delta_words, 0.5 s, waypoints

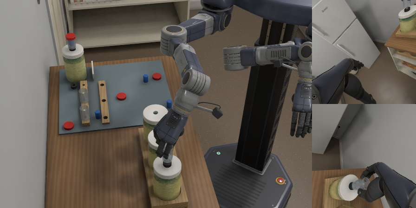R 35 1059 946, -15 98 9, -55 -1 -84, 27, tips 14 24 124, 23 66 125, 6 67 125, -10 43 56, -22 42 51. L 467 1074 1091, 0 100 0, 22 0 98, 96, tips 15 12 123, 21 -106 124, 4 -106 125, -13 -107 122, -28 -104 102. Base. Camera 2158, 0 67 74, 100 0 0

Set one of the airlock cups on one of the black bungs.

R right 1 down 22 tipaway 0 close 15t503518495i499490497m500493498r500500500l501499500 L right 1 tipaway 0 B500500500
